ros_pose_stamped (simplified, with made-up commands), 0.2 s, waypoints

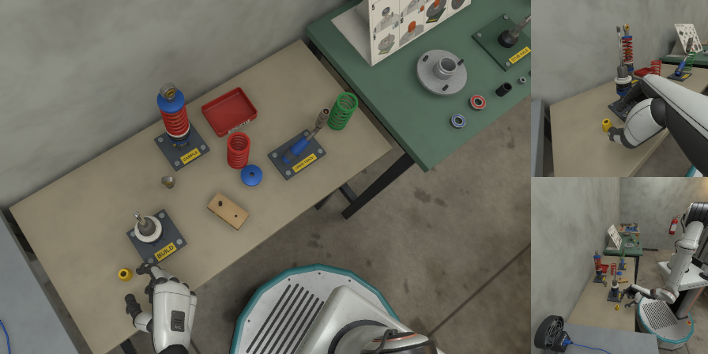R 556 145 71, 71 3 -70, 24 -95 21, 26, tips 21 33 176, 22 99 178, 9 61 106, -14 57 94, -30 55 85. Camera 343 91 1092, 11 -31 -94, -82 -56 9
pose: {position: {x: 0.5556, y: 0.1451, z: 0.0714}, orientation: {x: 0.909, y: 0.154, z: 0.384, w: 0.049}}
gripper: {position: 0.0258}
thumb: {thumb_x: 0.0212, thumb_y: 0.0331, thumb_z: 0.1762}
index: {index_x: 0.0217, index_y: 0.0992, index_z: 0.1782}
middle: {middle_x: 0.0091, middle_y: 0.0614, middle_z: 0.1058}
ring: {ring_x: -0.0138, ring_y: 0.0575, ring_z: 0.0939}
little: {little_x: -0.0304, little_y: 0.0554, little_z: 0.0848}

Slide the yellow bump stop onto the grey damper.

pose: {position: {x: 0.5729, y: 0.1445, z: 0.0536}, orientation: {x: 0.909, y: 0.154, z: 0.384, w: 0.049}}
gripper: {position: 0.0256}
thumb: {thumb_x: 0.0213, thumb_y: 0.0329, thumb_z: 0.1763}
index: {index_x: 0.0216, index_y: 0.0990, index_z: 0.1780}
middle: {middle_x: 0.0091, middle_y: 0.0615, middle_z: 0.1060}
ring: {ring_x: -0.0139, ring_y: 0.0571, ring_z: 0.0946}
little: {little_x: -0.0304, little_y: 0.0555, little_z: 0.0848}
